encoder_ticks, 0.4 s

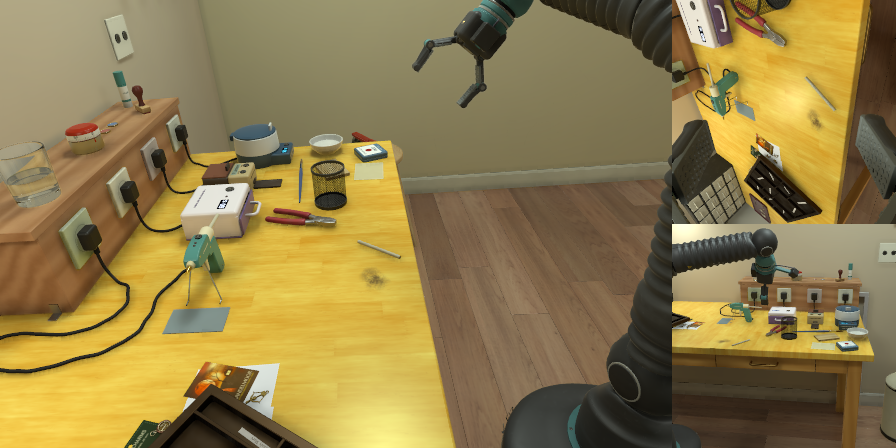R joints 34 -1 82 40 91 22, 498 -118 251, 45 47 -76, -63 -44 -64, 96. Torso joints 155. Camera 95 628 489, 58 -63 -52, -77 -63 -8
2439,2033,2986,2503,3081,2293,96,155

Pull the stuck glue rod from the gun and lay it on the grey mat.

2339,2082,2941,2445,3048,1963,96,155
